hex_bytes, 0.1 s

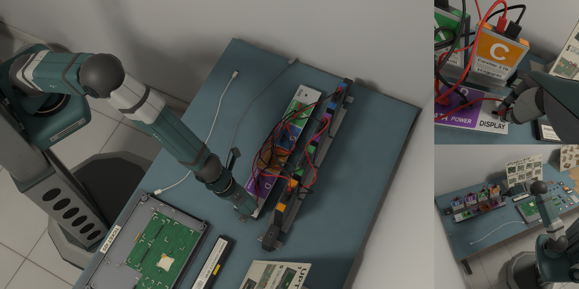R -11 1370 491, 7 96 27, 65 16 -74, 0, tips 5 38 125, 18 49 125, 6 45 65. Base. Camera 1431, -7 89 45, 100 7 0

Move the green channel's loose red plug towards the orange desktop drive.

80480480B800800800FFF800800800800800800800800800800800800
